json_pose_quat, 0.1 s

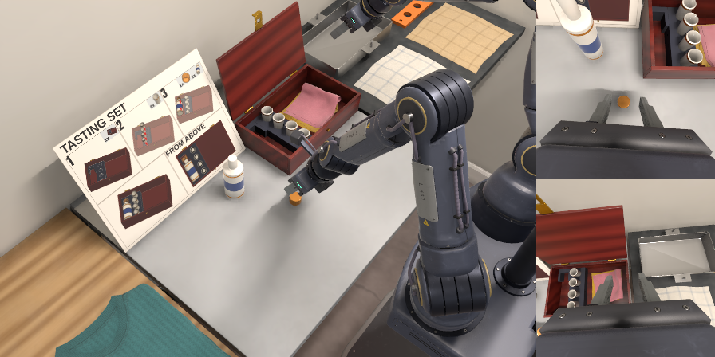R 628 -257 246, 57 0 -82, 0 -100 0, 45. L 480 99 76, 48 -5 -88, -9 -100 0, 49. Base. Camera 23 764 1149, 39 -47 -80, -76 -64 1
{"right": {"position": [0.628, -0.257, 0.246], "rotation": [0.001, -0.954, 0.001, -0.301], "gripper": 0.045}, "left": {"position": [0.480, 0.099, 0.076], "rotation": [0.013, 0.968, -0.043, 0.248], "gripper": 0.049}, "base": [0.000, 0.000, 0.000]}

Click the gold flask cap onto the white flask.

{"right": {"position": [0.628, -0.257, 0.245]}, "left": {"position": [0.480, 0.100, 0.052], "rotation": [0.011, 0.966, -0.041, 0.254]}}
